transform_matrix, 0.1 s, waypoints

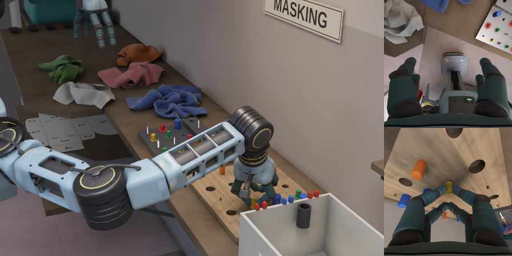R 474 -541 44, 38 22 -90, -50 87 0, 6, tips 18 -9 131, 19 13 131, -19 5 130, -19 -6 130. L 486 103 271, 0 0 -100, 0 -100 0, 112, tips 19 66 131, 19 -66 131, -19 -66 131, -19 66 131. Base. Camera -342 -1242 667, 61 68 -40, 75 -67 0
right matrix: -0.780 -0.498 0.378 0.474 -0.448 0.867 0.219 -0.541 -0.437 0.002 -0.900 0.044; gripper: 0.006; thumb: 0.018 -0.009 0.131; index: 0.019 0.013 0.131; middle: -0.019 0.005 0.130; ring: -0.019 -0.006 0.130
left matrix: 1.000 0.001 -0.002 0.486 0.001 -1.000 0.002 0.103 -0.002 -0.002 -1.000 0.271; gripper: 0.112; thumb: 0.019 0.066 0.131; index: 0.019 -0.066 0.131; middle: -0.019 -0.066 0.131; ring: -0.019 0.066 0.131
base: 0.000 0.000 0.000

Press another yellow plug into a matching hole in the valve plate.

right matrix: -0.779 -0.501 0.377 0.474 -0.451 0.865 0.220 -0.541 -0.436 0.002 -0.900 0.059; gripper: 0.000; thumb: 0.018 0.001 0.126; index: 0.019 -0.004 0.123; middle: -0.019 -0.008 0.123; ring: -0.019 0.007 0.123
left matrix: 1.000 0.001 -0.001 0.486 0.001 -1.000 0.001 0.104 -0.001 -0.001 -1.000 0.271
